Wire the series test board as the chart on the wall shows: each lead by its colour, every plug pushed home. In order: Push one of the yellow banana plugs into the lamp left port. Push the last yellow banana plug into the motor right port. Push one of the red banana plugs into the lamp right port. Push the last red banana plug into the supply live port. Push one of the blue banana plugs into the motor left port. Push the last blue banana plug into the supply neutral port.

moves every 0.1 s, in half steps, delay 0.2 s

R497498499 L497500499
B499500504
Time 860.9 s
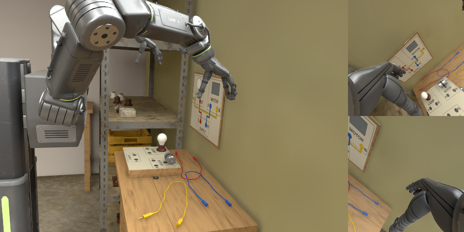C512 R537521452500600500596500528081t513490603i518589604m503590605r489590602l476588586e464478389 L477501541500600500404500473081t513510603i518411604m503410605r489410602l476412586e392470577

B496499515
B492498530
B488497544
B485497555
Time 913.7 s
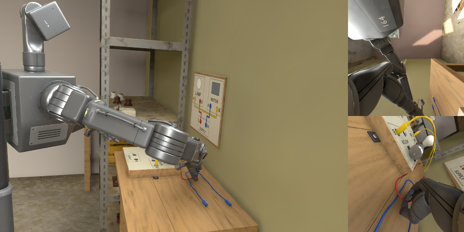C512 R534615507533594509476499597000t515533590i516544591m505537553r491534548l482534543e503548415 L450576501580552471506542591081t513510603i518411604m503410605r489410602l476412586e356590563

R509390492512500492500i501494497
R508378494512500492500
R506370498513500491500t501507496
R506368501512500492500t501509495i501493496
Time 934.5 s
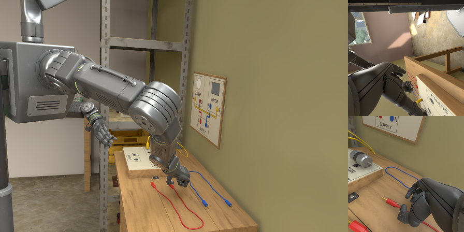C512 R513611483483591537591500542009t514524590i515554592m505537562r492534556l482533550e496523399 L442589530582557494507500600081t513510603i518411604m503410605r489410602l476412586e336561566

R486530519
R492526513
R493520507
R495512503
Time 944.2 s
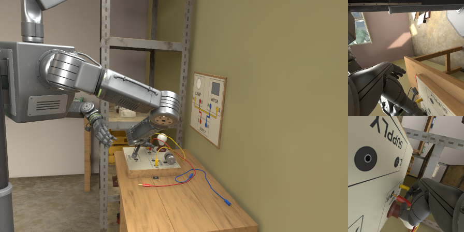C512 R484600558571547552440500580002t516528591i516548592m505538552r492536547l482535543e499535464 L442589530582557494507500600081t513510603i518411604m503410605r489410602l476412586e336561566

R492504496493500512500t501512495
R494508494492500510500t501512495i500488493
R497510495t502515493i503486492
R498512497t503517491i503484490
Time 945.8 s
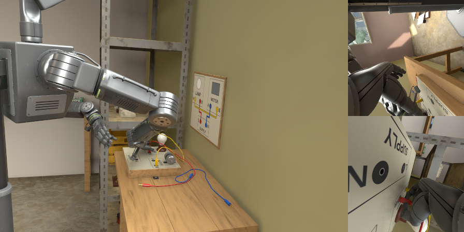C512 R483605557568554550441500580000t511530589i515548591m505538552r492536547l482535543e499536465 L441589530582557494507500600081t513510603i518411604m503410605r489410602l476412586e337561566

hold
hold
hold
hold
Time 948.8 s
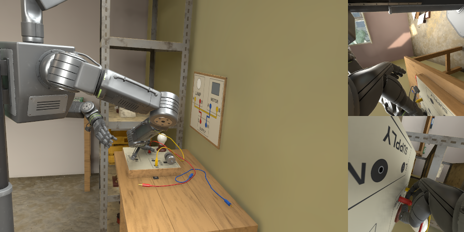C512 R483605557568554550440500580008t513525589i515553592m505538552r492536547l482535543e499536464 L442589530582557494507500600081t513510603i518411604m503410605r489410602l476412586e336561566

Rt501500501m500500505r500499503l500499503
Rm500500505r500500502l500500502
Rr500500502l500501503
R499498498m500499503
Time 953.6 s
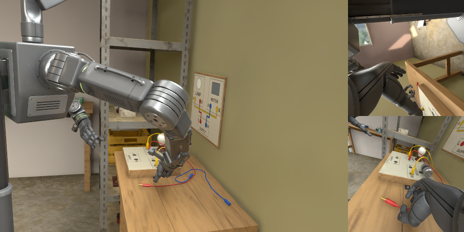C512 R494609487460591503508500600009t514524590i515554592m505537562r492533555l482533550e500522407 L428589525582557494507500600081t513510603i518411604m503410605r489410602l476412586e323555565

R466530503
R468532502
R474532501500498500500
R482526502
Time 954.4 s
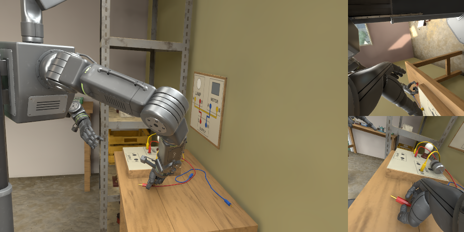C512 R487617487459591503507500600009t514524590i515554592m505537562r492533555l482533550e501527410 L428589525582557494507500600081t513510603i518411604m503410605r489410602l476412586e323555565

Ri499500500
hold
hold
Rt500504500i500496500
hold
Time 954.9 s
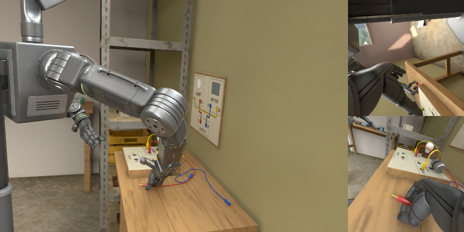C512 R486618487459591503507500600009t514524590i515554591m505537562r492533555l482533550e501527410 L428589525582557494507500600081t513510603i518411604m503410605r489410602l476412586e323555565

Ri500496500
Ri501496500
Ri501496501
Rt500497500i500500501
Rt500506497i501493496m500500499r500500499l500500499
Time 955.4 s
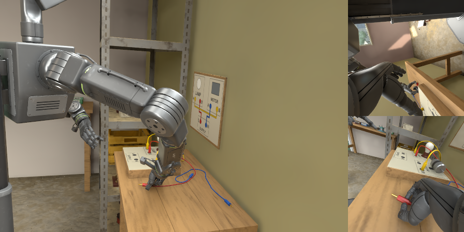C512 R487618487459591503507500600004t515528590i515550591m505536562r492533555l482533550e501527410 L428589525582557494507500600081t513510603i518411604m503410605r489410602l476412586e323555565

Rt502516491i503486490m500500497r500500498l501500498
Rt503522487i504481486
Rt502518489i503484489m500500497r500500497l501501498
Rt502515492i503486492m500500497l501500498
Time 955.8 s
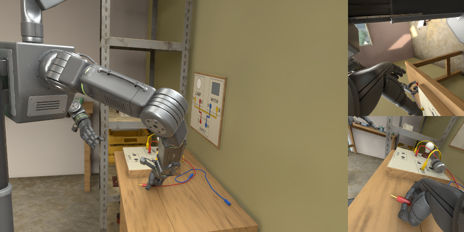C512 R486618487459591503507500600002t515528589i516548590m505536561r492533554l482533549e501527410 L428589525582557494507500600081t513510603i518411604m503410605r489410602l476412586e323555565

Rt501510496i502490496r500500498
Rm500500497r500500498l500500498
Rt501512493i502488493r500500498l500500498
Rt502515492i502486491m500500498r500500498
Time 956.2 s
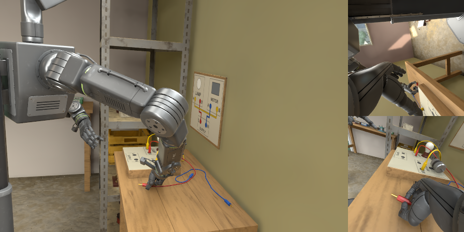C512 R487618487459591503507500600000t515529589i516548591m506537557r492533552l483533547e501527410 L428589525582557494507500600081t513510603i518411604m503410605r489410602l476412586e323555565

Rt502517490i502484489m500500498r500500498l500500498
Rt502519489i503482488r500501498
R499494498t503517490i504484489m500501498l500501499
R499484496t502516491i503485490l500501499
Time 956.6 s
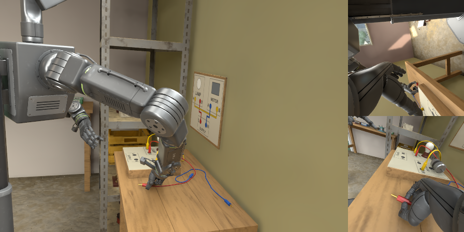C512 R486618487459591503507500600000t515529589i516548591m506537555r492533549l482533545e501527410 L428589525582557494507500600081t513510603i518411604m503410605r489410602l476412586e323555565

R500466493t502514493i503487492r500501499
R501448490502500499500t501509496i502491495m500501499l500501499e499462481
R502424489501498497500t500505498i501495498e495448467
R501402490501496494500i501494497r499501499
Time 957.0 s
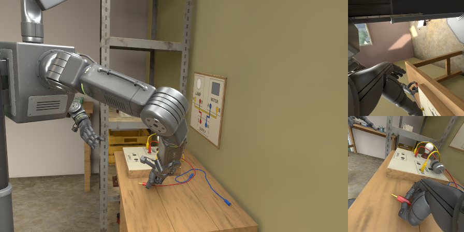C512 R487616487459591503507500600001t515529590i515548591m506538553r492534548l482534543e501526409 L428589525582557494507500600081t513510603i518411604m503410605r489410602l476412586e323555565

R501380494499494488500t501506497l500501500
R498366501499492484500t501508496i501492495
R496358512498488475500t502509495i502491495r500501500
R493358526498486468500t501511495i502490494
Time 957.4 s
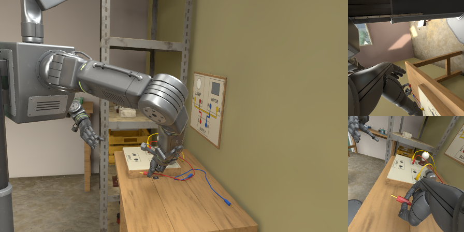C512 R487602485462593503506500600002t515529590i515548591m506538552r491535547l482535543e499517402 L428589525582557494507500600081t513510603i518411604m503410605r489410602l476412586e323555565

R489370538499482462500t501512494i502489493
R489384548500480457500t501513493i502488492
R487404557502480456500t502513493
R483420562503478455500t503514493i501487492
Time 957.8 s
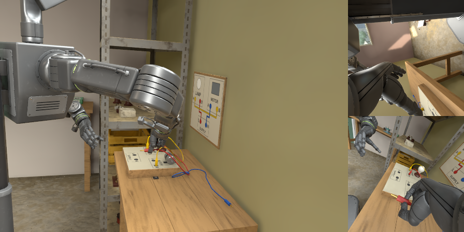C512 R487580489477597500498500600002t515529590i516548591m506538552r492536547l482535543e495512396 L428589525582557494507500600081t513510603i518411604m503410605r489410602l476412586e323555565

R483436564506478455500e533472564
R481448565508478454500e535470570
R479458567511478455500
R479468569511478455500t501510496i502491496
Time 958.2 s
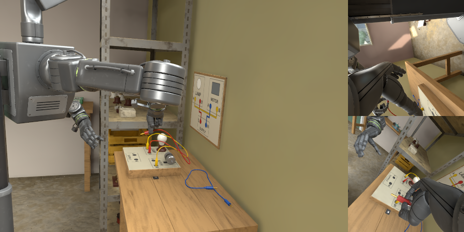C512 R486566498502600500486500599001t515529590i516548591m506538552r492536547l482535543e500509403 L428589525582557494507500600081t513510603i518411604m503410605r489410602l476412586e323555565

R477478570512478456500t501506498i501494498
R476486572513478458500i501493497
R476494572514478457500t501508496i500491495
R476500572516478456500t502510495i502490494
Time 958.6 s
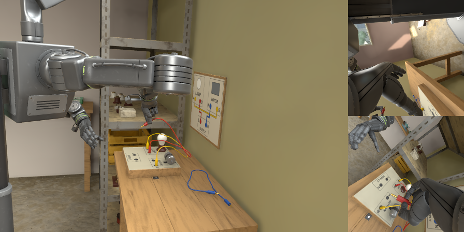C512 R484560510527596507474500597002t515529590i516548592m506538552r492536547l482535543e505505416 L428589525582557494507500600081t513510603i518411604m503410605r489410602l476412586e323554565

R476510572517478457500t501511494i502489493e513512592
R474520573517480457500t502513493i503488492e512522593
R471530572520480458500t502514492i500486491e507532594
R470540573523478458500
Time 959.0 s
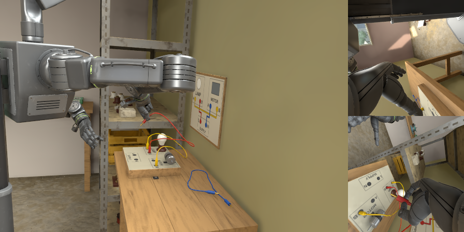C512 R481560522548586519462500593002t516529590i519548592m506538552r492536547l482535543e508505430 L428589525582557494507500600081t513510603i518411604m503410605r489410602l476412586e323554565

R467556573523478458500i502487492
R466574571524478460500
R464596565523480463500
R464612558521480467500e471604568
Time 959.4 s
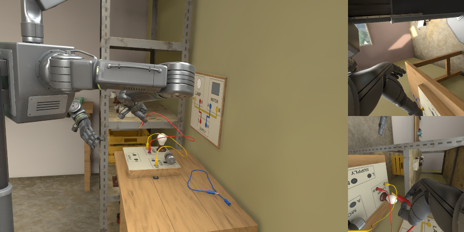C512 R477565535563570534452500588001t516529590i515547591m506538552r492536547l482535543e508512445 L428589526582557494507500600081t513510603i518411604m503410605r489410602l476412586e323555565

R465616540517484474500e468598553
R469610526512488482500e468586538
R476594511
R483576504504496495500
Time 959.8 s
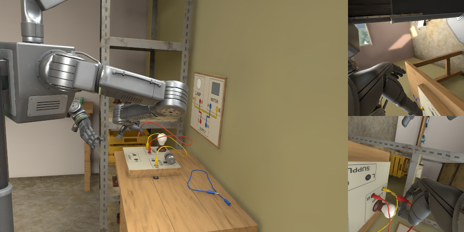C512 R471581545570552549443500582001t516529590i516548591m506538552r492536547l482535543e504528457 L428589526582557494507500600081t513510603i518411604m503410605r489410602l476412586e323555565

R490554499
R493536497t501510496i501490495
R496520498t500506498i500494497
R498510497
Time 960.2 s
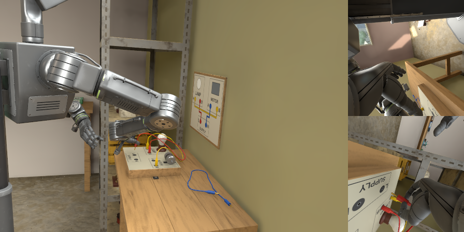C512 R468594547571548552441500580001t516529590i516548591m506538552r492536547l482535543e500538460 L428589526582557494507500600081t513510603i518411604m503410605r489410602l476412586e323555565

hold
hold
hold
hold
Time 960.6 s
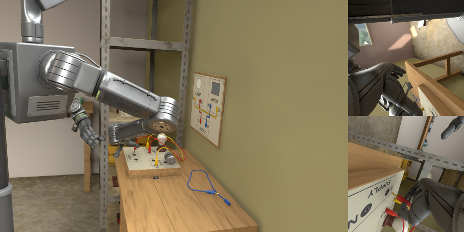C512 R468597547571547553440500580002t516529591i515548592m506538552r492536547l482535543e499540460 L428589526582557494507500600081t513510603i518411604m503410605r489410602l476412586e323555565

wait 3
R501498497
hold
hold
R501502497
R502504496
R502508496
R502508496
R501508497
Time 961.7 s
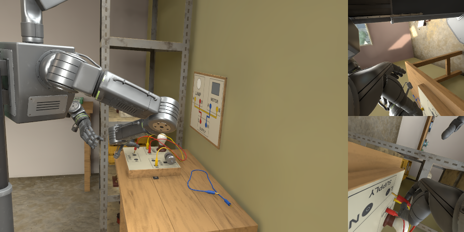C512 R468597547571547553440500580002t516529591i515548592m506538552r492536547l482535543e499540460 L428589526582557494507500600081t513510603i518411604m503410605r489410602l476412586e323555565

R501506497
R499506498
R499506498
R499506498
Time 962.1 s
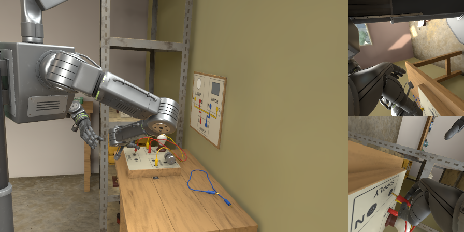C512 R468599547571548553440500580002t516529591i515548592m506538552r492536547l482535543e499541460 L428589526582557494507500600081t513510603i518411604m503410605r489410602l476412586e323555565

R499504498
hold
hold
hold
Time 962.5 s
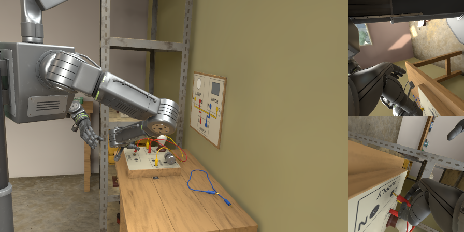C512 R468600547571547553440500580002t516529591i515548592m506538552r492536547l482535543e499541460 L428589526582557494507500600081t513510603i518411604m503410605r489410602l476412586e323555565

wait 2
R498500497498500501500t501510495i502491495m500499501
R493502497496500505500t501511494i502490494
R491504497493500507500t501512494i502489494
R488504496492500510500i502489493
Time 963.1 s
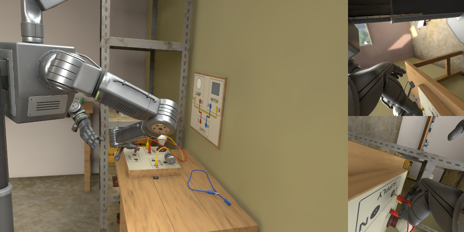C512 R468600547570548552440500580002t516529591i516548592m506538552r492536547l482535543e498541460 L428589526582557494507500600081t513510603i518411604m503410605r489410602l476412586e323555565

R489506495494500509500e500492507
R494510494t501513493i502486491
R497514495497500502500t502516491i503484490
R499516496t503518490i504483488
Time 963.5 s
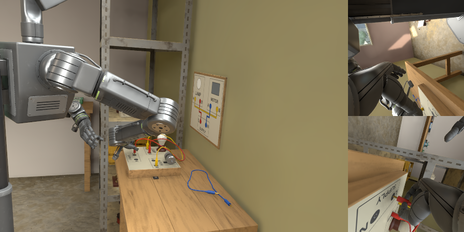C512 R466601546568553550440500580001t515529590i515548592m506537553r492536547l482535543e499541460 L428589526582557494507500600081t513510603i518411604m503410605r489410602l476412586e323555565

R501516497t504520488i505481486
R499516496t504521486i505479484
R499518496t505522485i506478483
R501520494
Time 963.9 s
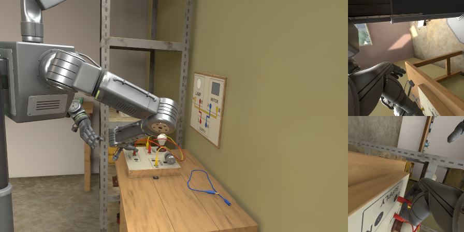C512 R466603546568554550440500580000t514530590i515548592m506537553r492536547l482535543e498541461 L427589526582557494507500600081t513510603i518411604m503410605r489410602l476412586e323554565

R501522494
R502520496
R502522496
R501526497
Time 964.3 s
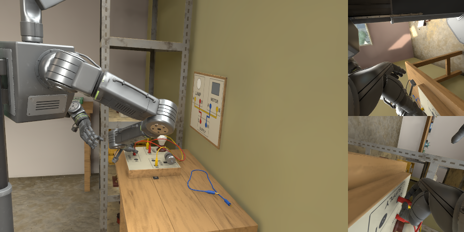C512 R466604546568554550440500580000t513530590i515548592m506537553r492536547l482535543e498542461 L427589525582557494507500600081t513510603i518411604m503410605r489410602l476412586e323554565

R502498499500500500500
hold
R502494499
Rt505522485
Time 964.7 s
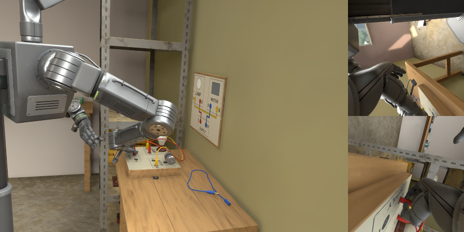C512 R466605546567554550440500580000t512530590i515548592m506537553r492536547l482535543e497543460 L427589525582557494507500600081t513510603i518411604m503410605r489410602l476412586e323555565

hold
hold
R501496497t504519488i505480485m500501499
Rt503515491i504484489m500501498r500501499l500500499
Rt503512493i503486491
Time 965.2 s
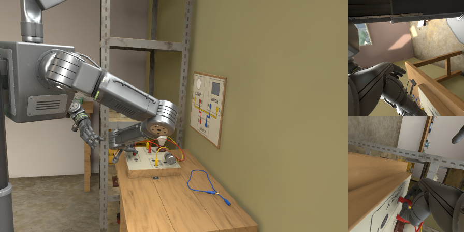C512 R466605546568554550440500580000t513530590i515548592m506538553r492536547l482535543e498543460 L427589526582557494507500600081t513510603i518411604m503410605r489410602l476412586e323555565

R501496497t503515491i504484489m500500499
Rt503517489i504482487m500500501
Rt503519488i504480485l500500501
Rt504521486i505479483r500499500
Rt504522485i505478482
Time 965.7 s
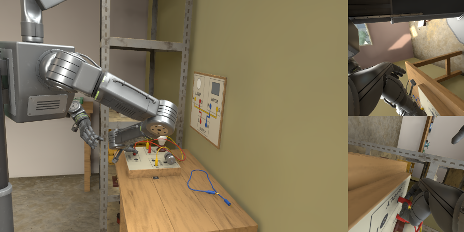C512 R466605546568554550440500580001t513530590i515548592m506538552r492537546l481535542e498543460 L427589526582557494507500600081t513510603i518411604m503410605r489410602l476412586e323554565

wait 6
Rt502514492i503485490
Rt500503499i500497499
Rt500499500i500501500
Rt500498500i500501500
Rt500498500i500501500
R499500498t500497500i500502500
Rt500494501i499505499m500499503r500499502l500499502
R499500498t501496500m500499505r500498505
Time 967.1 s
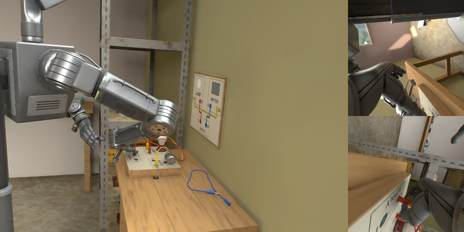C512 R466604546568554550440500580004t513528590i515551593m506538552r492536546l481535543e498542460 L427589526582557494507500600081t513510603i518411604m503410605r489410602l476412586e323554565

Rt501498500r500499504l501498504
Ri500500499m500500505r500499506l501499502
Rm500500505l501498503
Rr500499504l501499503
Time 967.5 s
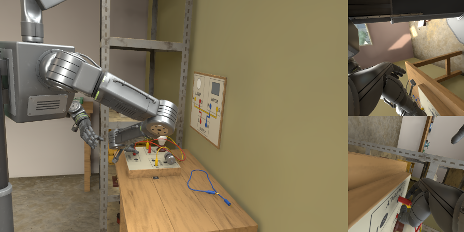C512 R466604546568554550440500580010t514524590i514555592m506537556r492534550l481534545e498543460 L428589526582557494507500600081t513510603i518411604m503410605r489410602l476412586e323554565

Rm500499503r500500502
hold
R498496497l500500501
R498490497 L502498496501498502500
R499478491498500501500 L506498491499496503500
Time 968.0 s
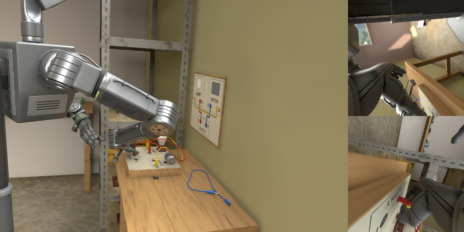C512 R466604546568554550440500580009t514524590i515555591m506536562r492534555l482532549e498543460 L428589526582557494507500600081t513510603i518411604m503410605r489410602l476412586e323554565

R501462483498502501500 L514498486501494504500
R511448469496508505500 L522498478501490509500
R533434449494514509500 L532496469502486513500
R557430431492522513500e537438432 L539494462501480519500
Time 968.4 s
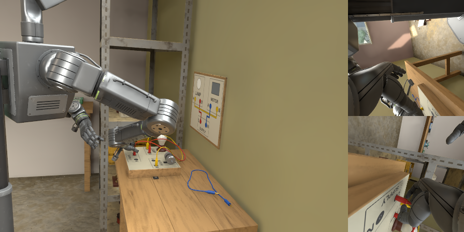C512 R466602545568554550441500580009t514524590i515555591m506536562r492534555l482532550e499541459 L428589525581558496505501600081t513510603i518411604m503410605r489410602l476412586e324555565

R580436418489526517500e537430411 L546492457499478520500
R594450413491530518500e529434399 L548492456499476520500
R603462412490532521500e519440391 L549492458499476520500
R606474415490532521500e509448391 L549494458499476520500
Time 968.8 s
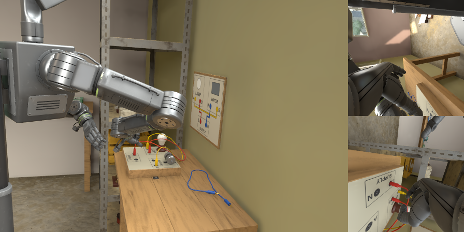C512 R474592536568560541449500586009t514524590i515555591m506536562r492534555l482532550e504532450 L434589520575566503496500600081t513510603i518411604m503410605r489410602l476412586e332562563

R609482415491532523500e502448391 L546494457499476520500
R612488416493532522500 L546492457496476519500
R613492417493534522500 L546492457496476519500
R614498419496534522500 L546494457496476519500
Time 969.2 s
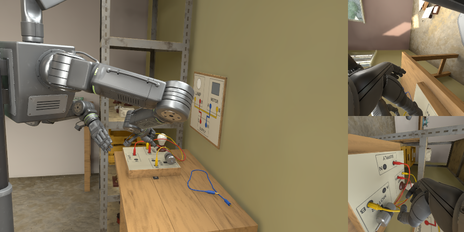C512 R491587522566570525464500593009t514524590i515555591m506536562r492534555l482532550e507523432 L442588514567574512483500599081t513510603i518411604m503410605r489410602l476412586e344571557

R614504419496532522500 L546494457493476519500
R615510421496532522500 L546496457493476519500e583514466
R615514421498532523500 L546496457493476519500e584502478
R614520422498532523500 L546496457493476519500e585494487
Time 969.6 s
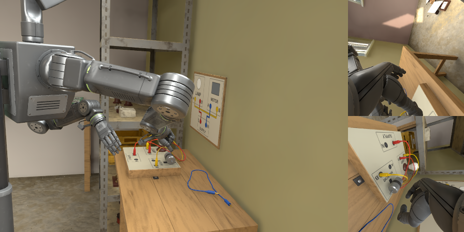C512 R510587508560579511482500598009t514524590i515555591m506536562r492534555l482532550e505517416 L450588507556581518470500595081t513510603i518411604m503410605r489410602l476412586e357577549

R612526423500532522500 L545498460492476517500e584488489
R611534426500532522500 L545498460491476518500e580486490
R608544428502530521500 L545500460489478517500e577482489
R598554435502528518500 L544502461489478517500e573478490
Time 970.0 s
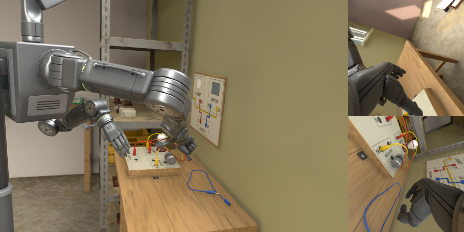C512 R529591495550587500499500600009t514524590i515555591m506536562r492534555l482532550e502515408 L457588500544587521457500590081t513510603i518411604m503410605r489410602l476412586e370577546

R579560445503522515500 L539504464492480513500e566476494
R557560459502516511500 L532506472493484512500e554476498
R535554474502510506500 L522508478494488509500e540482502
R517542486 L513508487e526486502
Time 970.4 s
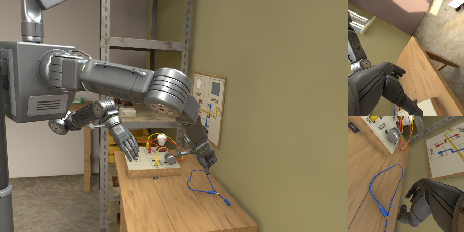C512 R545599485539592494515500599009t514524590i515555591m506536562r492534555l482532550e502515408 L465588494532592521446500584081t513510603i518411604m503410605r489410602l476412586e383573545

L504506492497496502500e514492503
R499510498
hold
hold
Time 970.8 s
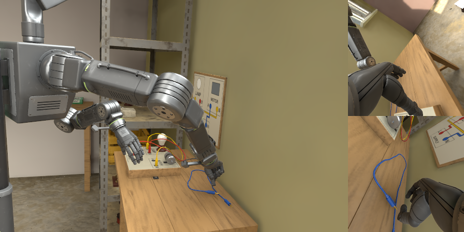C512 R550607481536593493519500598009t514524590i515555591m506536562r492534555l482532550e503518412 L468590491527594520441500581081t513510603i518411604m503410605r489410602l476412586e388571545

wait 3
R497498502
R495496503
hold
hold
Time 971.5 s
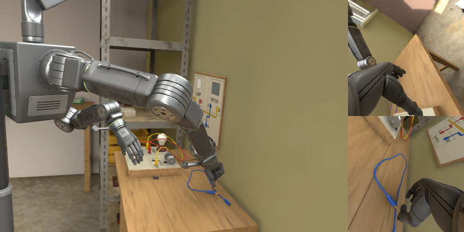C512 R550608481536593493519500598009t514524590i515555591m506536562r492534555l482532550e503518412 L468590491527594520441500581081t513510603i518411604m503410605r489410602l476412586e388571545

R497498499
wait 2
R496500501498500497500
R494502499497502492500
R493506500496502486500
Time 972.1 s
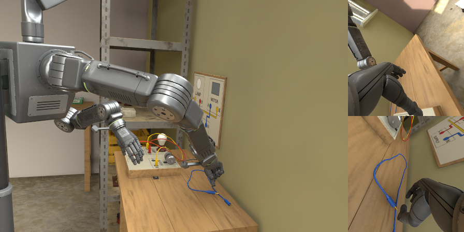C512 R550608482536593493519500598009t514524590i515555591m506536562r492534555l482532550e503518412 L468590491527594520441500581081t513510603i518411604m503410605r489410602l476412586e388571545

R492512498497502481500
R490514499495502474500
R490518499494502470500
R488520501493502468500
